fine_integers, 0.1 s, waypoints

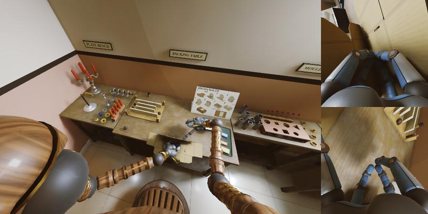R 728 -106 848, 27 66 -70, 96 -25 14, 149, tips 0 -154 150, 15 0 179, 0 15 179, -15 0 179. L 510 -29 806, 70 -43 -57, -71 -39 -58, 10, tips 0 15 179, 15 0 179, 0 -14 179, -15 -1 180. Base. Camera 106 21 1755, 64 16 -75, 24 -97 0
72850,-10590,84795,-20024,-16510,-9668,14899,0,-15375,14966,1467,14,17876,-2,1484,17911,-1511,32,17906,51037,-2928,80623,-21134,16633,-13954,989,0,1501,17889,1512,27,17903,15,-1448,17906,-1523,-127,17950,0,0,0

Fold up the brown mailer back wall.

77030,-13150,86434,-19609,-15133,-10630,14276,0,-14815,15423,1476,-25,17937,1,1451,17809,-1503,37,17907,51130,-2676,79419,-21125,16759,-14002,2200,0,2601,18389,1457,-7,17938,10,-1487,17938,-4130,958,18741,13,12,3
